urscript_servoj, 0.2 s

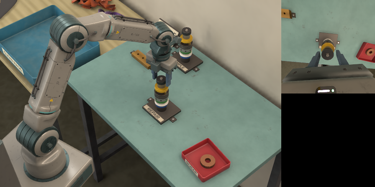R joints 9 25 -17 95 8 60 157, 535 -195 181, 0 0 -100, -10 -99 0, 54. Torso joints 516. Camera -535 -872 1455, 55 40 -73, 56 -83 -4
servoj([0.1599, 0.4414, -0.3034, 1.6667, 0.1439, 1.0548, 2.7366])
rq_move(131)
set_torso([0.516])

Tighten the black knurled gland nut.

servoj([0.2136, 0.4344, -0.2342, 1.6653, 0.1097, 1.0531, 2.4050])
